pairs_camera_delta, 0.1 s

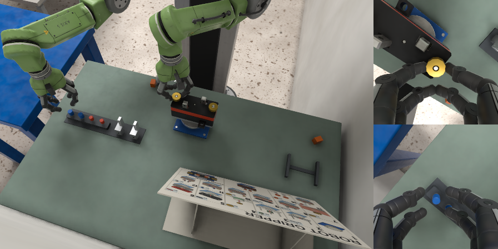R -412 -76 870, 0 48 88, 88 -42 22, 29, tips 19 -23 146, 18 22 146, -18 22 147, -18 -23 147. L -38 -105 826, 2 49 87, -96 27 -13, 22, tips 18 19 146, 18 -19 146, -18 -6 141, -18 6 141. Base. Camera 1603, -1 -48 -88

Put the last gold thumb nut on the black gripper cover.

R: position x=+0 y=+0 z=+0 rotation rx=+0.0 ry=-0.1 rz=+0.1 grip=+1 thumb thumb_x=+0 thumb_y=+0 thumb_z=+0 index index_x=+0 index_y=+0 index_z=+0 middle middle_x=+0 middle_y=+0 middle_z=+0 ring ring_x=+0 ring_y=+0 ring_z=+0 | L: position x=+10 y=+0 z=-1 rotation rx=+0.2 ry=+13.6 rz=+24.6 grip=-15 thumb thumb_x=+0 thumb_y=-14 thumb_z=-5 index index_x=+0 index_y=+20 index_z=-8 middle middle_x=+0 middle_y=+7 middle_z=-3 ring ring_x=+0 ring_y=-7 ring_z=-3 | base forward=+0 left=+0 turn_left=+0.0
